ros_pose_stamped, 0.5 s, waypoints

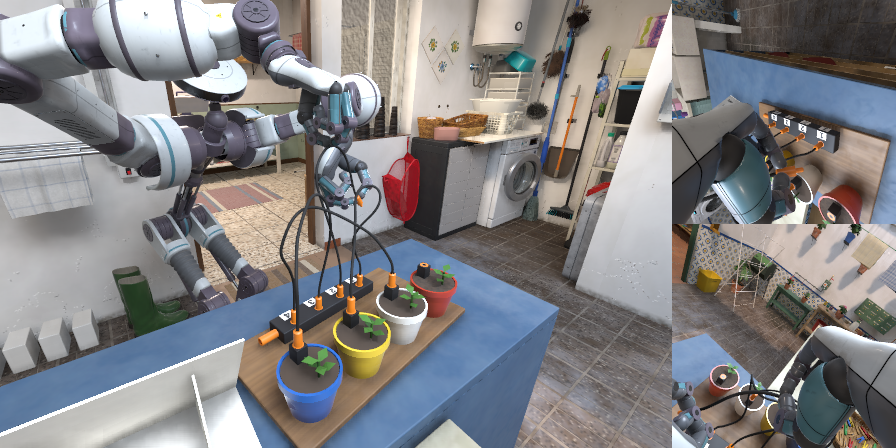R 815 -241 348, 18 -2 -98, 98 -8 18, 0, tips 24 48 134, 28 65 136, 9 55 79. L 823 -141 217, 79 -11 -60, 46 76 46, 0, tips 24 -44 133, 27 -69 135, 9 -54 80. Base. Camera 1167 -744 455, -51 76 -39, 83 56 0
right_pose: {position: {x: 0.8152, y: -0.2406, z: 0.3482}, orientation: {x: 0.733, y: 0.674, z: 0.062, w: 0.068}}
right_gripper: {position: 0.0000}
right_thumb: {thumb_x: 0.0243, thumb_y: 0.0482, thumb_z: 0.1342}
right_index: {index_x: 0.0277, index_y: 0.0649, index_z: 0.1360}
right_middle: {middle_x: 0.0091, middle_y: 0.0554, middle_z: 0.0790}
left_pose: {position: {x: 0.8228, y: -0.1406, z: 0.2171}, orientation: {x: 0.328, y: 0.832, z: 0.103, w: 0.436}}
left_gripper: {position: 0.0000}
left_thumb: {thumb_x: 0.0237, thumb_y: -0.0438, thumb_z: 0.1329}
left_index: {index_x: 0.0274, index_y: -0.0685, index_z: 0.1349}
left_middle: {middle_x: 0.0086, middle_y: -0.0544, middle_z: 0.0796}
base: {forward: 0.0000, left: 0.0000, turn_left: 0.000}

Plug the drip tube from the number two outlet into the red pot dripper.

right_pose: {position: {x: 0.8372, y: -0.1970, z: 0.3435}, orientation: {x: 0.705, y: 0.704, z: 0.064, w: 0.065}}
right_thumb: {thumb_x: 0.0282, thumb_y: 0.0710, thumb_z: 0.1193}
right_index: {index_x: 0.0326, index_y: 0.0442, index_z: 0.1210}
right_middle: {middle_x: 0.0091, middle_y: 0.0554, middle_z: 0.0792}
left_pose: {position: {x: 0.8520, y: -0.1187, z: 0.2080}, orientation: {x: 0.270, y: 0.833, z: -0.076, w: 0.476}}
left_thumb: {thumb_x: 0.0269, thumb_y: -0.0639, thumb_z: 0.1218}
left_index: {index_x: 0.0314, index_y: -0.0505, index_z: 0.1230}
left_middle: {middle_x: 0.0086, middle_y: -0.0554, middle_z: 0.0786}
